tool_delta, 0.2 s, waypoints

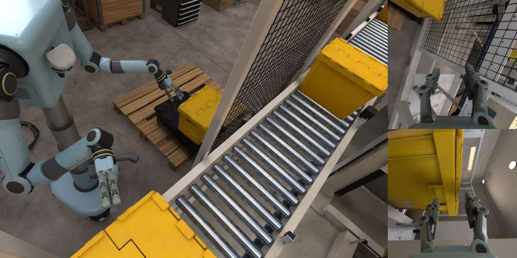R -101 682 199, 36 0 -93, 1 -100 0, 58. L 90 1001 945, 68 69 -25, 66 -72 -20, 56. Camera 2077, 15 80 58, 98 -19 0

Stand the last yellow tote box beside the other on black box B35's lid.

R500501503500500500500 L493498497505490506500
